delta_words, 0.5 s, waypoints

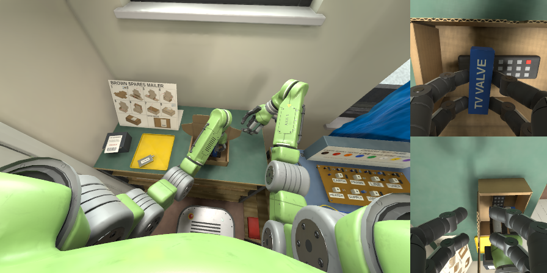R 207 556 414, -44 90 6, -13 0 -99, 25, tips 18 -21 147, 18 21 146, -18 21 147, -18 -20 147. L 61 695 373, -1 100 0, -99 -1 14, 19, tips 18 19 146, 18 -16 146, -18 -18 146, -18 18 146. Base. Head 6 57. Camera 775, 0 84 54, 100 0 0

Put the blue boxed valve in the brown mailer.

R left 1 tipaway 0 open 1t500500500i500500500m500500500r500500499 L left 1 down 40 away 4 tipright 1 close 15t500490496i500515494m500514495r500484494 B500500500 E500500
